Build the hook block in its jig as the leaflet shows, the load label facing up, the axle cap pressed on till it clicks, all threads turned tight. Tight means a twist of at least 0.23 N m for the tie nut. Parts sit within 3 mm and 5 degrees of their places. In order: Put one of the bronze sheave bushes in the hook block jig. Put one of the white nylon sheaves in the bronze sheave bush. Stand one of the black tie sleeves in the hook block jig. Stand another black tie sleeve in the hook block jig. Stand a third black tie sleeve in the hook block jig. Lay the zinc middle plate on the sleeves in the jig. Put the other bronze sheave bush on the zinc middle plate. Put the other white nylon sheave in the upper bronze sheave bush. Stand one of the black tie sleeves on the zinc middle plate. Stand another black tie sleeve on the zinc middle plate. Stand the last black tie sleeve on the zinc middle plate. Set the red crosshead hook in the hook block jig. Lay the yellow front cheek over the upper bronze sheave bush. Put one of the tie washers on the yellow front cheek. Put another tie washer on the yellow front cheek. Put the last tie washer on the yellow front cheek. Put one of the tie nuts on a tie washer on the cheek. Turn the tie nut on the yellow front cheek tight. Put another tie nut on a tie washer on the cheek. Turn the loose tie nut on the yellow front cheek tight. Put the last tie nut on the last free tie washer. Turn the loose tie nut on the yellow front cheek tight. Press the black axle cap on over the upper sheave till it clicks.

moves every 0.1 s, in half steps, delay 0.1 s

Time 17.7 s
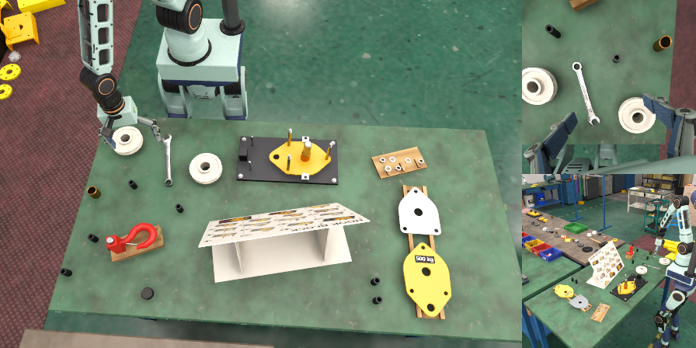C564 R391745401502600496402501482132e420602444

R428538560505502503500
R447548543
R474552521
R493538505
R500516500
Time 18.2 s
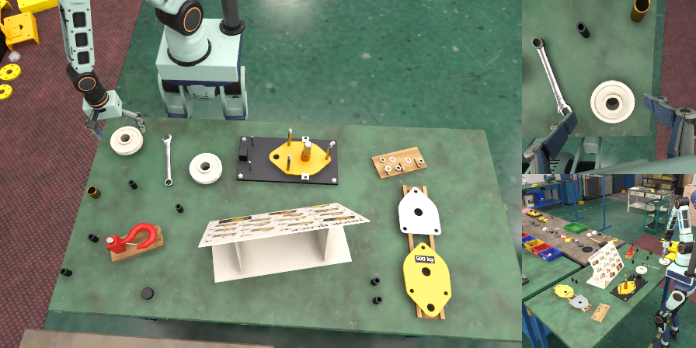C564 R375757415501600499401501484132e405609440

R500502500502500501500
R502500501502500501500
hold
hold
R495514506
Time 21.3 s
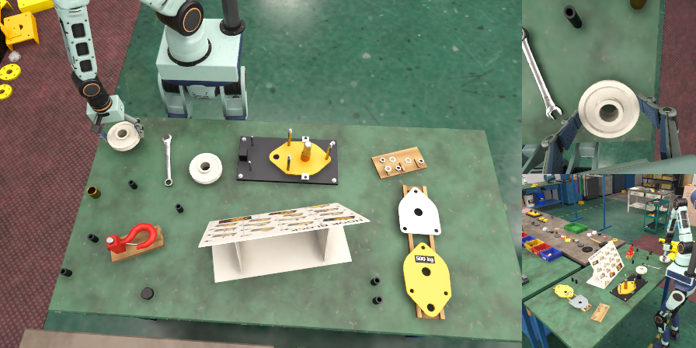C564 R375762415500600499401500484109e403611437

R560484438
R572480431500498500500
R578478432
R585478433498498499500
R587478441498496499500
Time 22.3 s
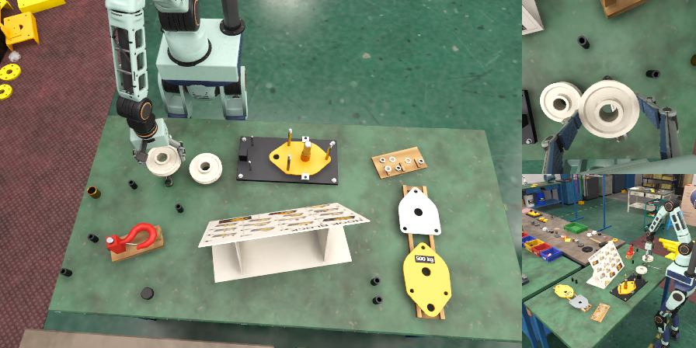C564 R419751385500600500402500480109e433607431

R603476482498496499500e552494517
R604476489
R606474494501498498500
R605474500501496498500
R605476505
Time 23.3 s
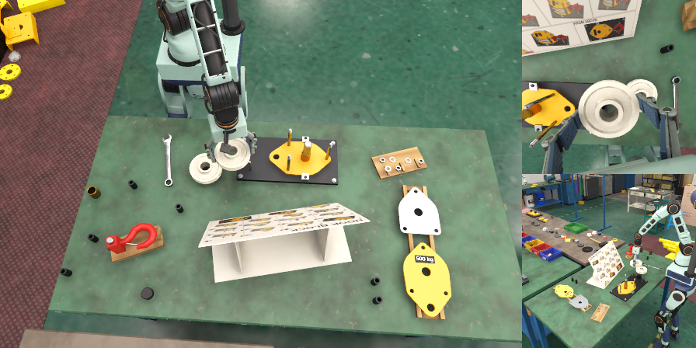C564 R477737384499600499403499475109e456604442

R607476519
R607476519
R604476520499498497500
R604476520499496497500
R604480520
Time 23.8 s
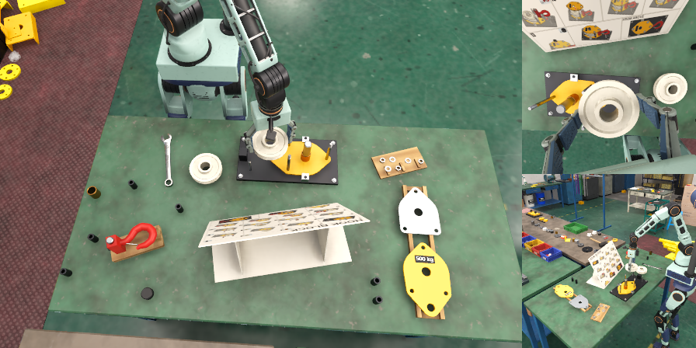C564 R509730390500600499404500473109e467606445

R607484519500498500500e549520504
R604498520500498500500e555526501
R594514517
R557534510
R524542505
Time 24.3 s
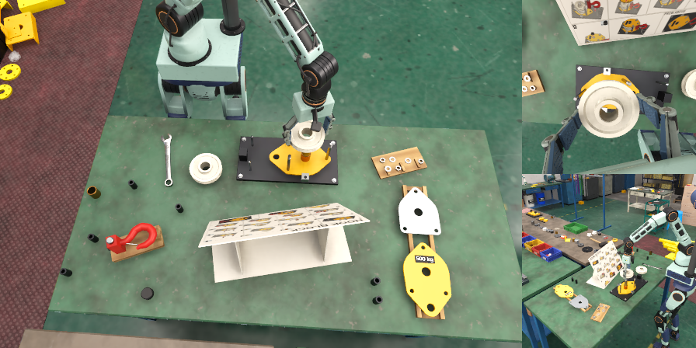C564 R534732394499600500404499472109e481613444

R503528499
R498508499
hold
hold
R497518501
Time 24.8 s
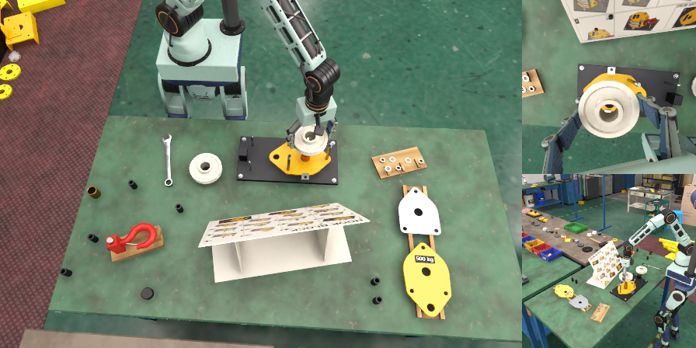C564 R534736394500600499404500472109e482614443

R495536502
R497548501
R500552500
R500554500
R500548500
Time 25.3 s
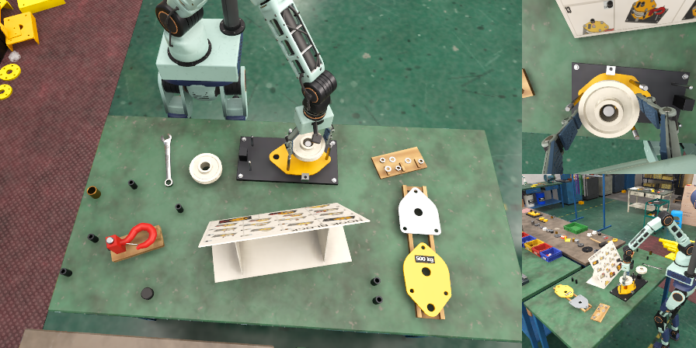C564 R534749394500600500404499472109e486620439

R500536500
R499528502
R499532502
R500540500
R500538500
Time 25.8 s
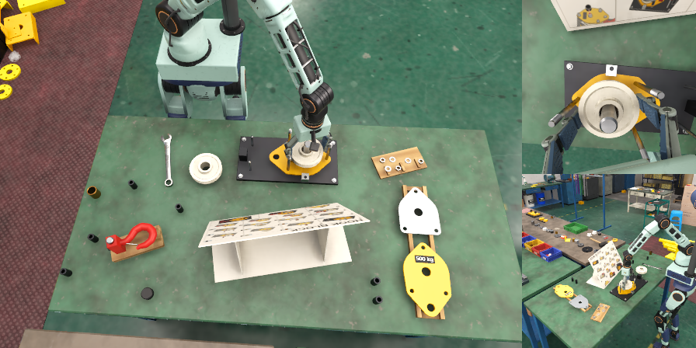C564 R533758394500600499404500472109e489623437

R500528500
R500514500
hold
hold
R500502500501500498510
hold
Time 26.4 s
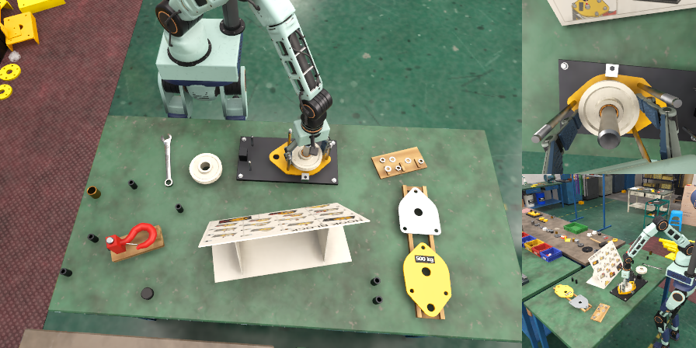C564 R534763394500600499404500472109e491627435

hold
hold
R500486500
R498458499
R498430499
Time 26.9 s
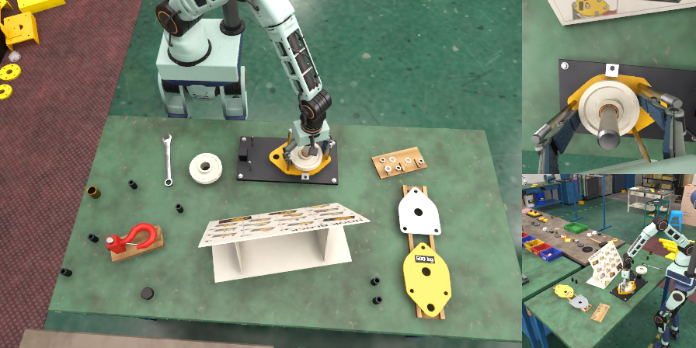C564 R534762394500600500404500472119e491626435

R500408500
R496402498
R489400495
R465422485
R435454470
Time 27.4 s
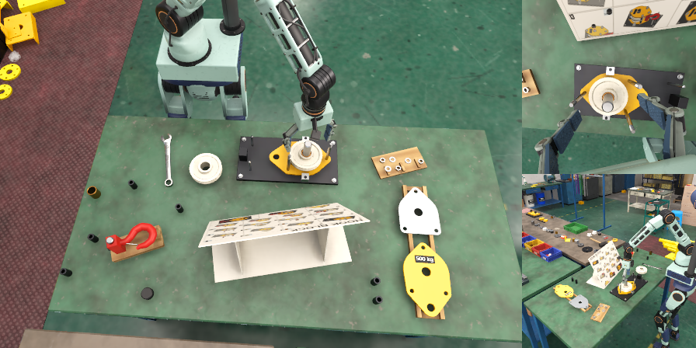C564 R532736394501600499404501471119e478612443

R412484461501502503460
R405500458502504501460
R405508458500504500460
R406510460500502500460
R409510459499502502460e475496488
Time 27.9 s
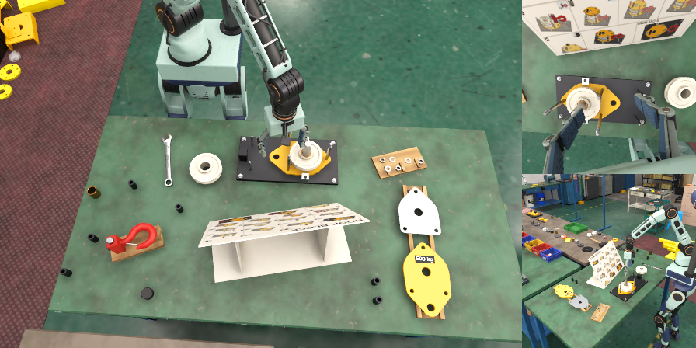C564 R510733384501600500404501474100e469609441

R405512458501504503460
R405512458502504501470
R402512458500504500500
R404512459499504502500
R409512459499504502500
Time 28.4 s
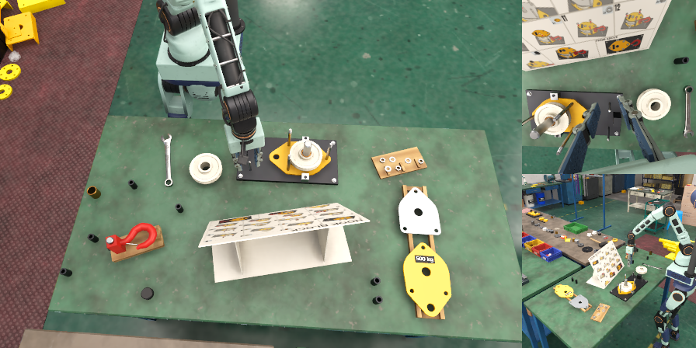C564 R481736372501600500403501477042e459608434

R409512459500504500500
R405512457500504500500
R405512457499504502500
R407512458499504502500
R407514458
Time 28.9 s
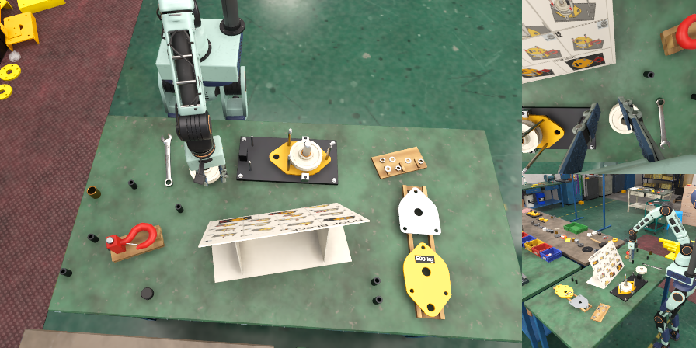C564 R455740361500600500402500480042e449612426

R404518459498502499500
R410528460498504499500
R420540463
R442550473
R470552488499502502500
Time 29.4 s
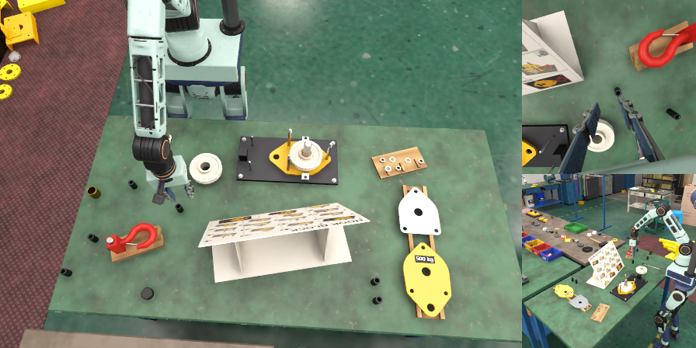C564 R432746351501600500402501482042e441618417

R493536496
R502514501
hold
hold
R500500500
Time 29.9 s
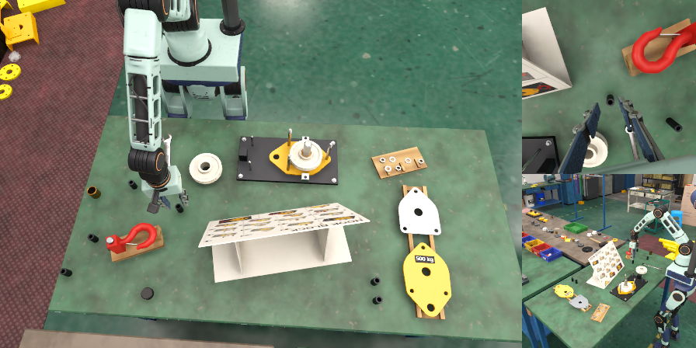C564 R428754350501600500401501483042e439622412

R499508502
R497522505
R496536507
R496542503
R499538502
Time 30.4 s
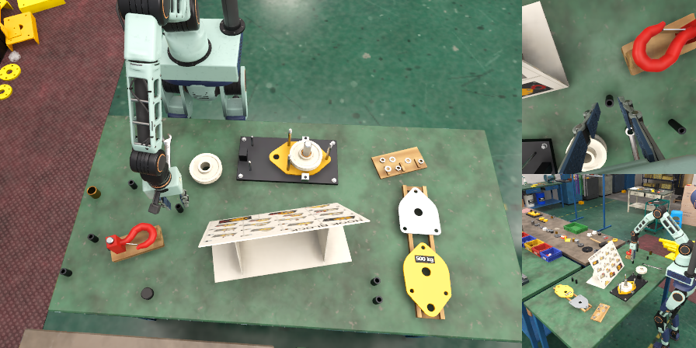C564 R428759351500600500401500483042e439624410

R500530500
R500518500
R500508500
hold
hold
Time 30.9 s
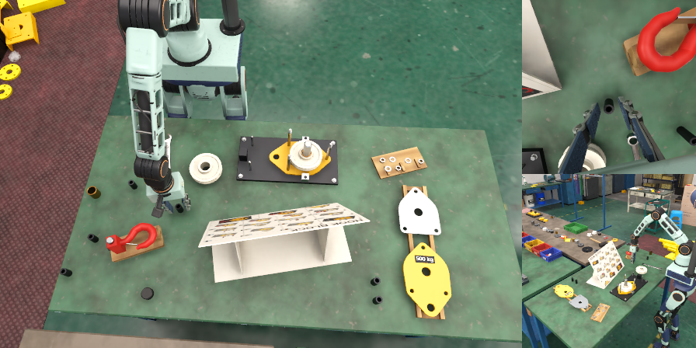C564 R428766351500600500401500483042e438628407

R500500500500500500473
hold
hold
hold
hold
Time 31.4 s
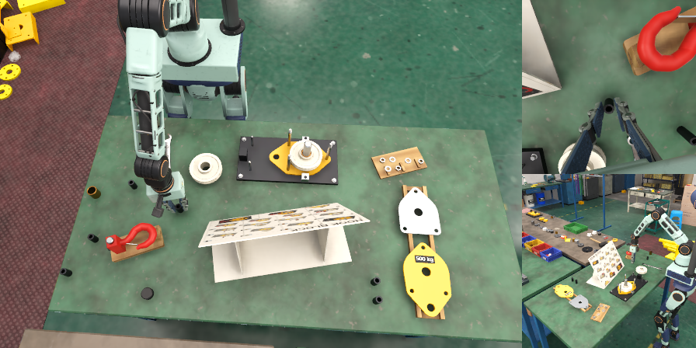C564 R428766351500600500401500483020e438628407

hold
R500490500
R501476498
R500466500e508482515
R500466500e508482515
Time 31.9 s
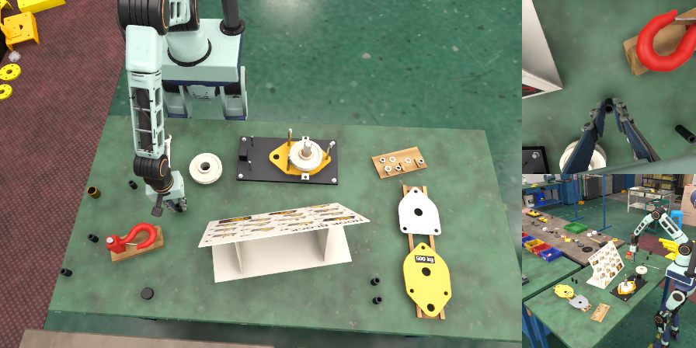C564 R428763351500600500401500483019e438626408

R500476500e504488511
R498488499
hold
hold
hold
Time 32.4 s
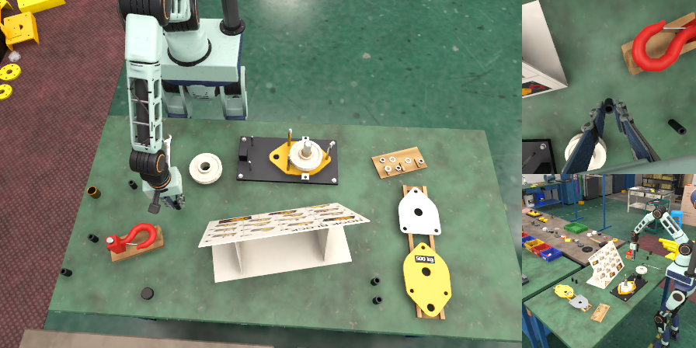C564 R428758351500600500401500483019e439624410

R519484507500494500500
R541466516500490500500
R568460525500484500500
R587466532500480500500
R597470534502476501500
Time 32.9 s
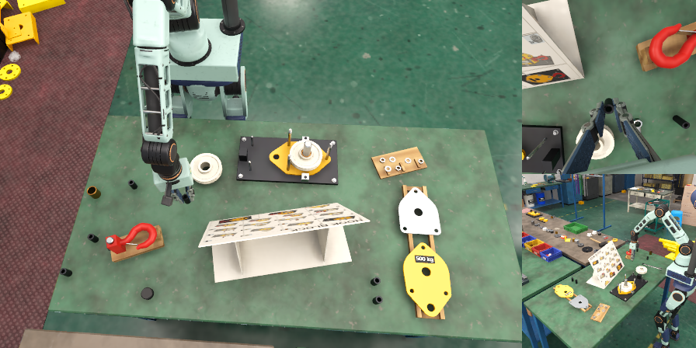C564 R439751355501600499403500474019e443619415

R597472534502472501500
R597472534501470498500
R599472535501468498500
R597472534500468500500
R596474536500466500500
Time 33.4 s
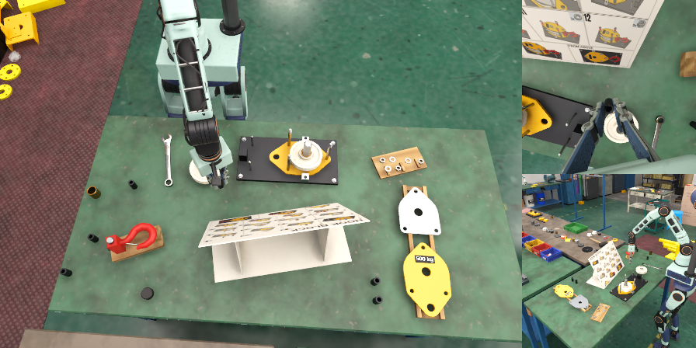C564 R468743365500600499416500446019e454612427

R599474535501464498500
R597472534503464499500
R597472534502464501500
R598472533500464500500
R599472535499464497500
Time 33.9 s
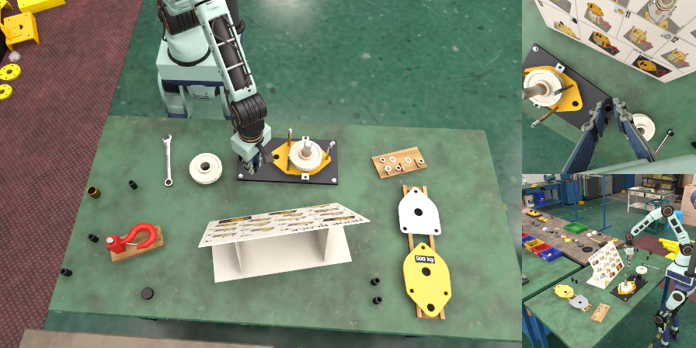C564 R493736373500600500436500423019e460610432

R595474534501464498500
R597474534501464498500
R599474534500466500500
R597472534500468500500e537510511
R599472535501470498500
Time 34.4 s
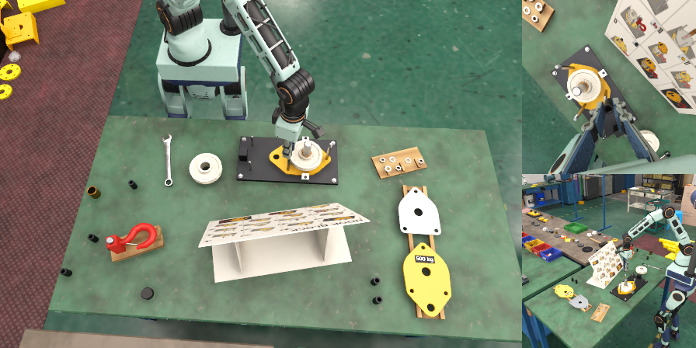C564 R520729382500600500465500406019e467611435

R597476534501472498500
R596482532501474498500
R597496534500476500500
R589512533498480499500
R556532521499488497500
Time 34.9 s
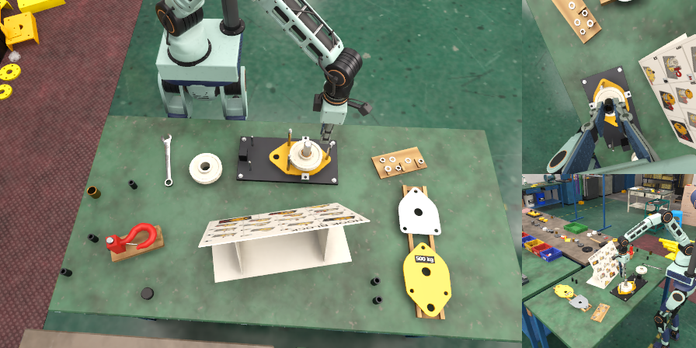C564 R548725392499600501491500400019e482618436

R523542507499494497500
R503528499
hold
hold
hold
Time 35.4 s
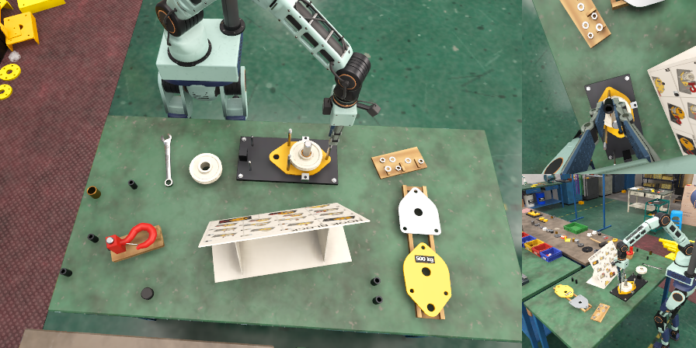C564 R552731393501600500494500400019e484621434

R496512498502500501500
R496524498
R499528497
R500528500
R498538499
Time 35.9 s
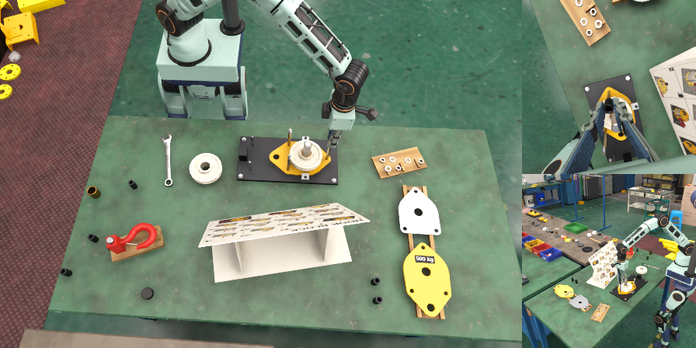C564 R551736393500600501494501400019e485623433

R500548500
R500556500
R500558500
R498558499
R498556499
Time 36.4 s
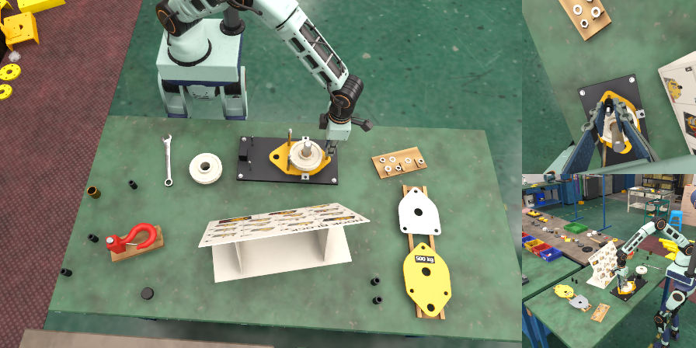C564 R551750393500600501494501400019e489628430

R498546499
R498534499
R498518499
hold
hold
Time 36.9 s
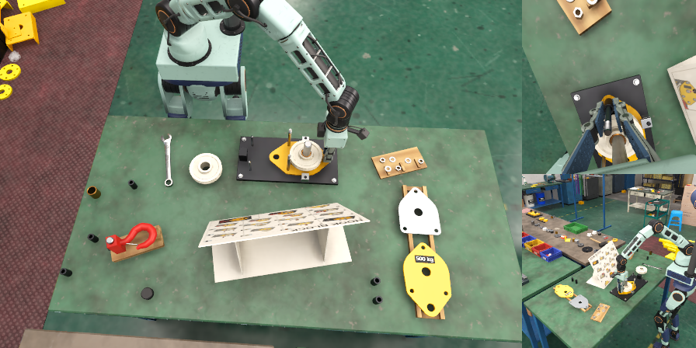C564 R551759393500600501494501400019e492634427

R500502500500500500510
hold
hold
hold
R500494500
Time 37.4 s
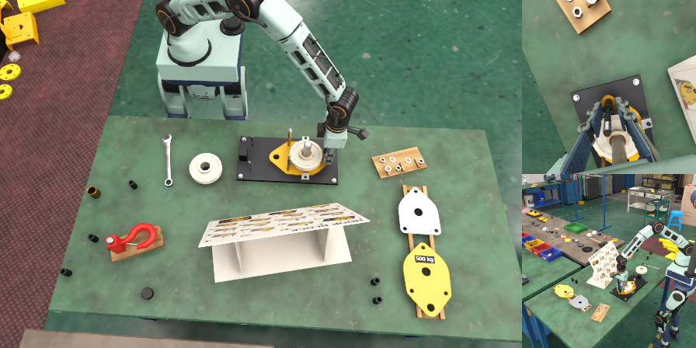C564 R551760393500600501494501400029e492634427

R500470500
R500440500
R500412500
R495400497
R477408488500504500500
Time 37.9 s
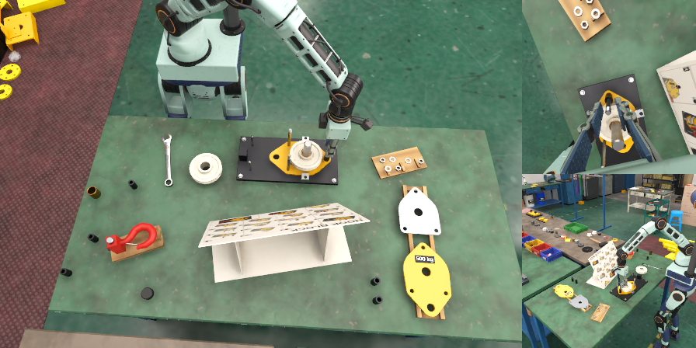C564 R551745393501600500494500400029e488628430

R453424477500510500500
R426454465501516498500
R408480457501518498513e448464506
R401496453501522498500
R402502454500524496500
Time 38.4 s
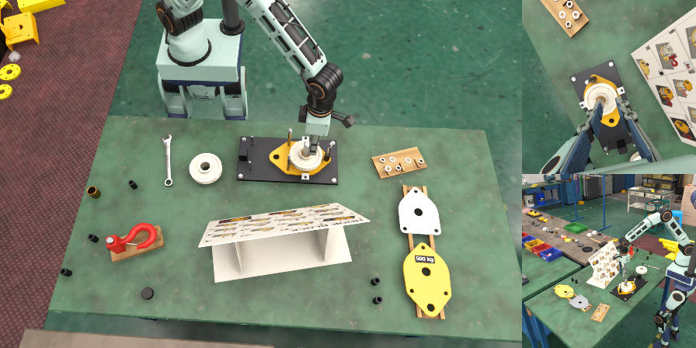C564 R530731383503600500479501402041e473614434

R402504454500524496500
R402504454499526497500
R402504454497528496500
R401504456497528496500
R401504453497530496500
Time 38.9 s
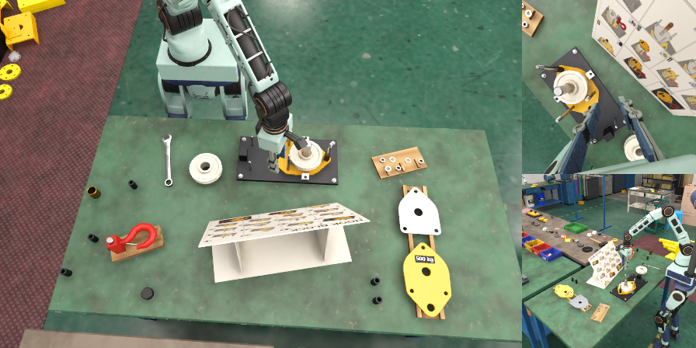C564 R503732371507600497455501411042e459609433

R402506454497530496500
R401504453497532496500
R404504455496532496500
R402504454496534496500
R402504454496534496500
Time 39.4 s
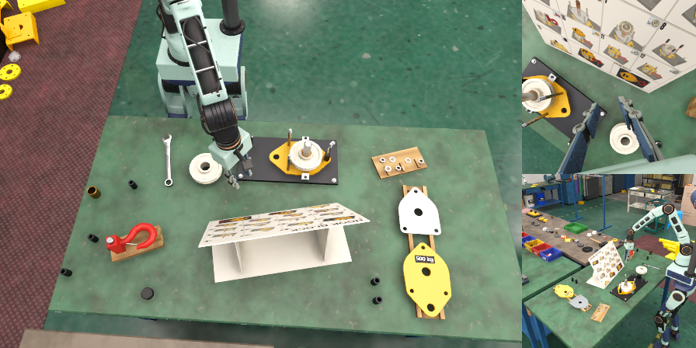C564 R478733360510599492433501426042e451608431

R401504451495536497500
R401506451495536497500
R401506453495536497500
R402504454495534497500
R402504454494534499500
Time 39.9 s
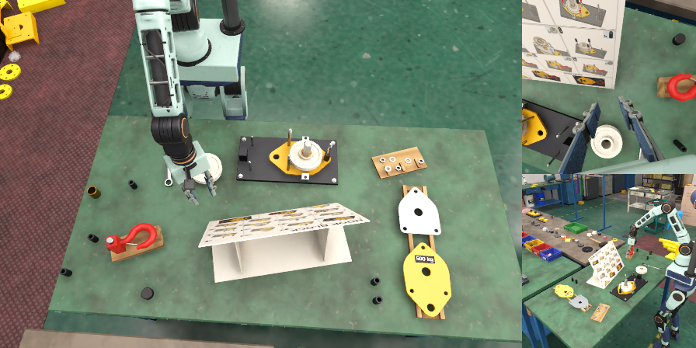C564 R451734347510598484412501453042e442610427

R401504453494536499500
R399504452492536498500
R401504453492536498500
R401504451493536501500e485522472
R403504452493534501500e486524471
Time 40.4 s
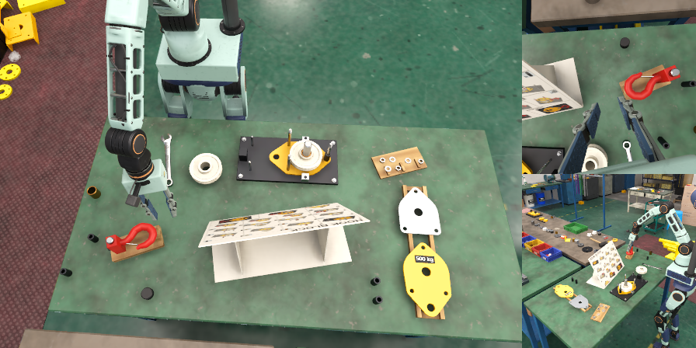C564 R420735333504597475401501488042e433615420

R402506454493532501500
R398504454493532501500
R399504452493532501500
R401504451493530501500
R402506454494530504500
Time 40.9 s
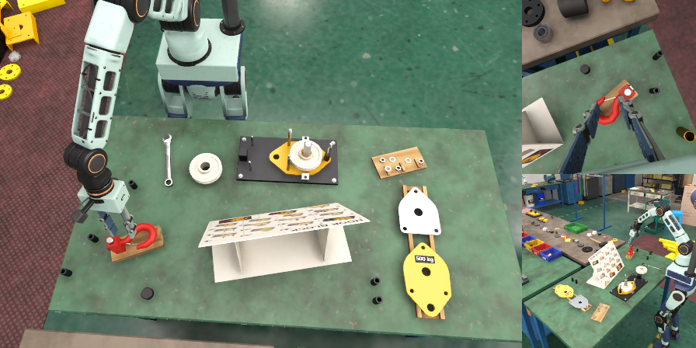C564 R395736322496595471401501516042e428622413

R400504455494530504500
R401504453494526504500
R401506453495524502500
R399512452495524502500
R401522453494524504500
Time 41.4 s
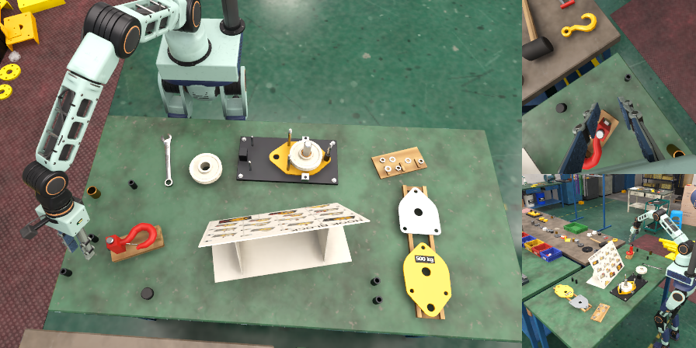C564 R365738308486594469409500542042e416640401

R415542460494520504500
R431560468495516502500
R459564480496512503500
R486552493496508503500
R503528499
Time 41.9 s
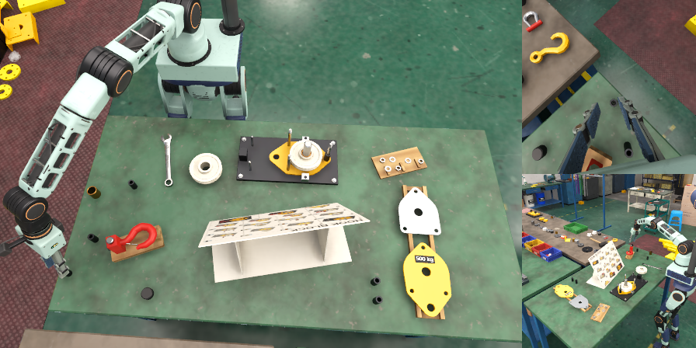C564 R350752302480593469416500554042e408660395

R503508499
hold
hold
R493514501
R487530503
R487542503
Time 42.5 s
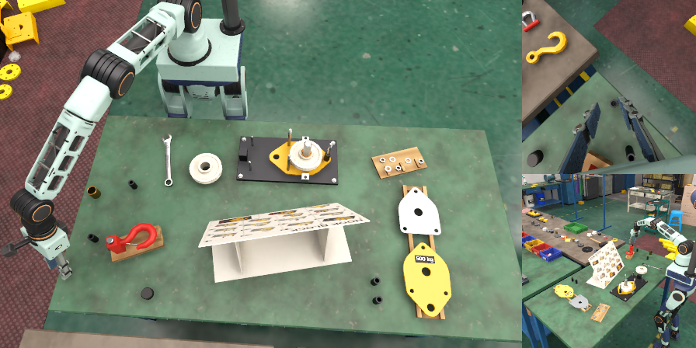C564 R349754302479593468416500555042e408661394

R491542500
R496536500
R499528502
R500514500
hold
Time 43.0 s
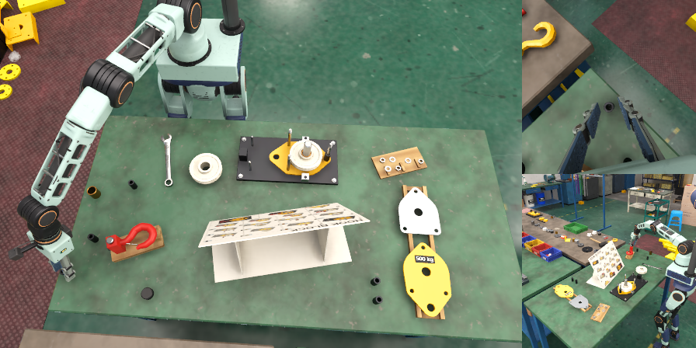C564 R347765302480593469416500555042e406668393

hold
R500500500500500500473
hold
hold
hold
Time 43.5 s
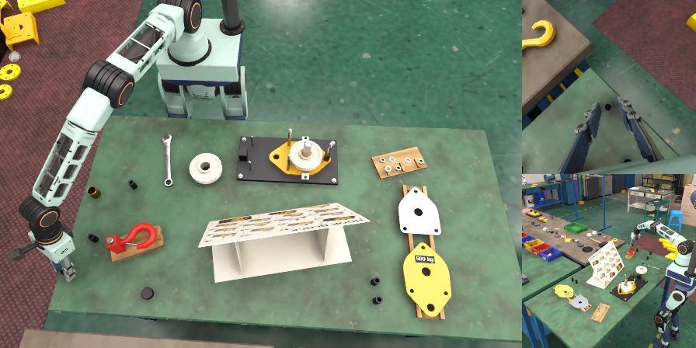C564 R347765302480593468416500555026e406668393

hold
hold
R500496500
R500482500
R500468500
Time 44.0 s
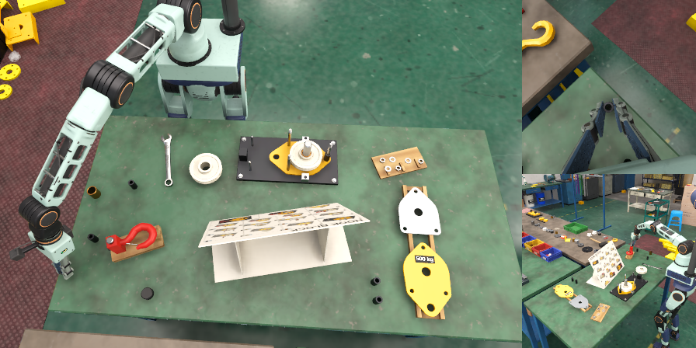C564 R347764302480593468416500555019e406667394

R502464501
R502472501
R500482500
hold
hold
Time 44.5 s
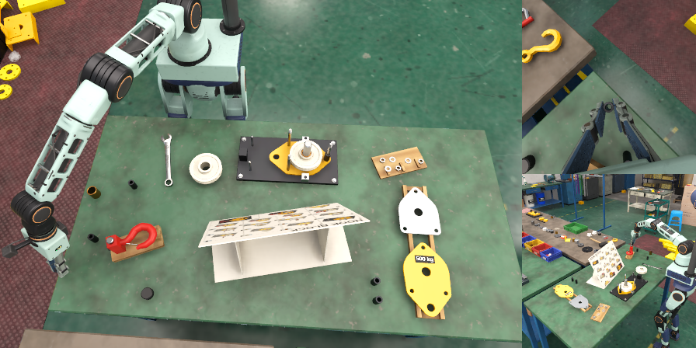C564 R348757302480593468416500555019e407663394

hold
R500472500
R504440502
R522420511500502500500
R545422522501504498500e548422515
R568440534503504499500
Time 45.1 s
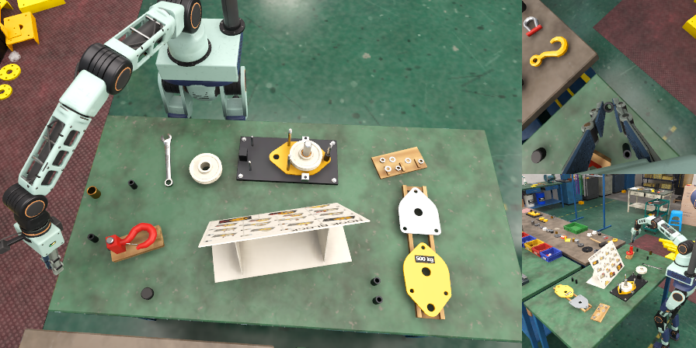C564 R349747303479592468416500555019e409654396

R586458543502504501500
R593476546502506501500
R597484548
R595488547503504499500
R595490547503506499500
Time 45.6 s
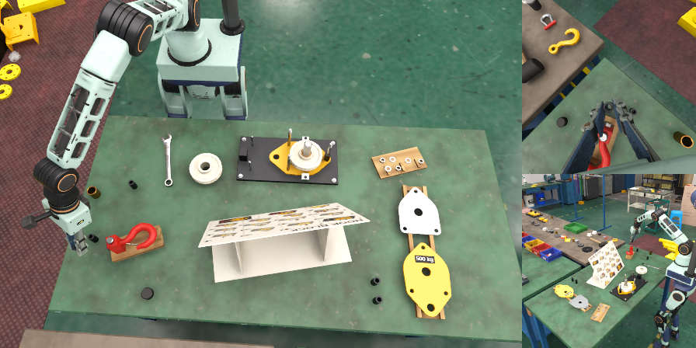C564 R372736314478592469419500558019e428632404

R597490548503506499500
R595490547502506501500
R595490547503506499500
R595490547503506499500
R593490546502506501500
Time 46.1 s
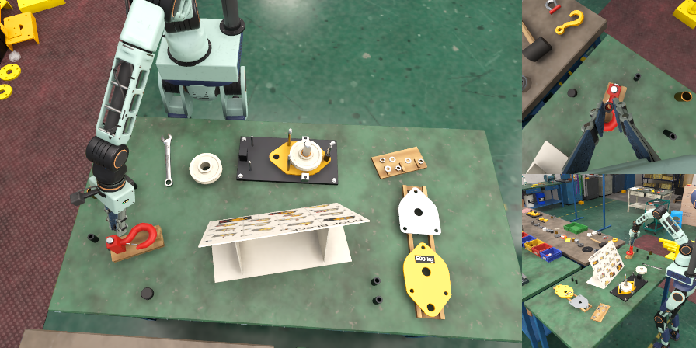C564 R398733326477593470422501563019e447621414

R595490547500506500500
R593490546500506500500
R595490547503508499500
R596490545503508499500
R594490544502506501500
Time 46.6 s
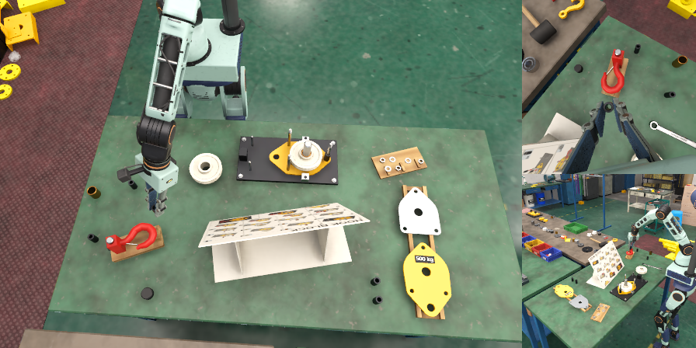C564 R424730339475593472426501567019e464614428

R593490546502506501500
R593490546502506501500
R594490544500506500500e551500554
R593490546500506500500e547504554
R595490547502506501500e541504552
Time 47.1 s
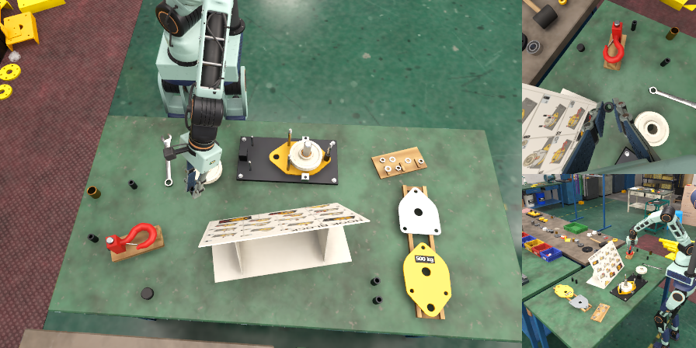C564 R451727351473593473430501571019e478613442

R593490546502506501500e536506549
R592490543501506498500e532506547
R592490543501506498500e532508545
R594490544500506500500e529510541
R596490545e529512541
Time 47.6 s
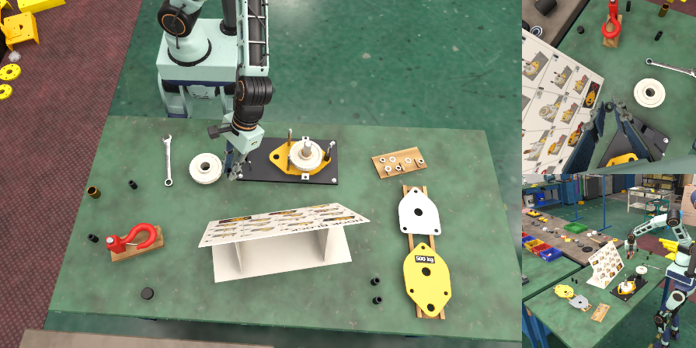C564 R480724365472593475435501576019e490615459

R593490546502504501500
R593490546501506498500
R596494545
R594498544500504500500
R591512543
